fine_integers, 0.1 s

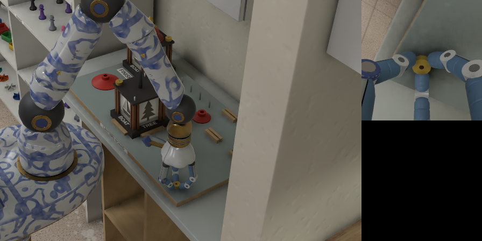R 330 -218 33, 0 0 -100, 100 3 0, 16, tips 0 -16 147, 13 8 146, -14 8 146. Base. Camera -397 -1144 1173, 49 62 -62, 81 -58 5
32960,-21767,3325,21871,22516,-23,1581,0,-1556,14689,1340,844,14644,-1397,844,14606,0,0,0

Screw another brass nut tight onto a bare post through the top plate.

32963,-21768,3616,21870,22516,-23,81,0,-508,14214,238,46,14044,-218,102,13986,0,-1,2
